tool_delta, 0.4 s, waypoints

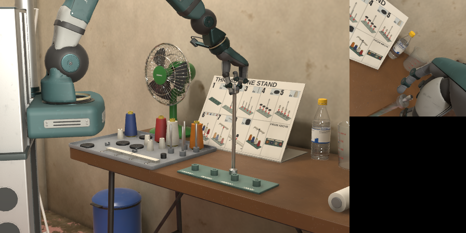R 184 213 1557, 0 100 0, 93 0 37, 8, tips 3 31 124, 28 63 125, 7 45 67. Base. Camera 1233, 0 19 98, 100 0 0

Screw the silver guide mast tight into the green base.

R500500500500500500492t513515499i494483495m500500501 B500500500
